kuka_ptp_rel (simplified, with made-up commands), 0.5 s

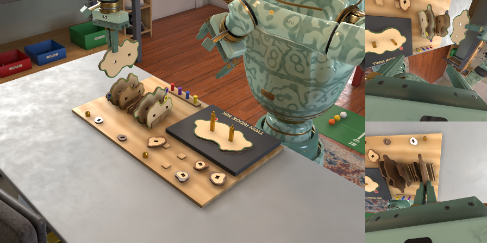R joints 118 55 -99 90 -114 110 -19, 560 -326 207, 2 8 -100, 31 -95 -6, 5. L joints 120 38 -91 109 144 -70 81, 455 18 288, -10 -63 -77, -5 -77 64, 110. Torso joints 220. Base. Camera 1154 757 755, -53 -64 -56, -78 62 3

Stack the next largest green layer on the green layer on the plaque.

R: PTP_REL {A1 -17.01, A2 5.68, A3 18.94, A4 18.45, A5 24.39, A6 -27.72, A7 40.65}
R: GRIP(0.2)
L: PTP_REL {A1 -1.38, A2 -5.77, A3 -1.00, A4 -2.36, A5 -4.04, A6 3.74, A7 1.22}
